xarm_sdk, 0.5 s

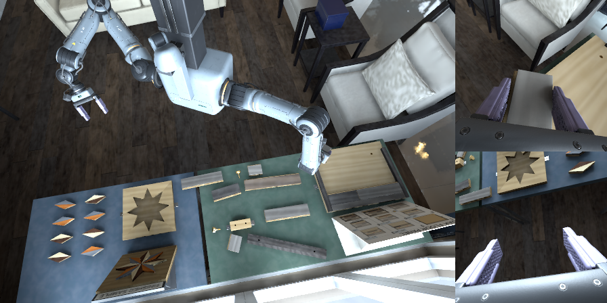R 293 -436 342, 35 45 -82, 56 -80 -20, 94. L -20 715 102, -71 29 -64, 32 94 7, 62. Base. Camera 670 445 1331, -37 -17 -91, -35 94 -4
right.set_servo_cartesian([293.5, -435.6, 342.0, -166.0, -32.5, 27.4])
right.set_gripper_position(850)
left.set_servo_cartesian([-20.0, 714.7, 102.0, 173.4, -49.7, 166.3])
left.set_gripper_position(562)
base.move(0.0, 0.0, 0.0)

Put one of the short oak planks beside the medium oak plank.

left.set_servo_cartesian([53.9, 785.3, 105.5, 174.2, -51.3, 144.3])
left.set_gripper_position(476)
base.move(0.0, -0.1, 0.0)
